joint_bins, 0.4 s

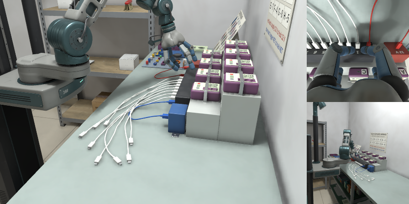R joints 5 -68 33 93 22 42 -2, 533 346 901, 33 1 -95, 64 73 23, 88, tips 0 -24 157, 24 0 158, 0 83 157, -87 0 158. Torso joints 575. Base. Camera 743 -795 1276, -26 86 -44, 96 28 -1

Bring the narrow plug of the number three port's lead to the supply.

128 132 128 125 123 133 127 141 128 128 128 128 128 128 128 128 128 128 128 128 128 128 128 128
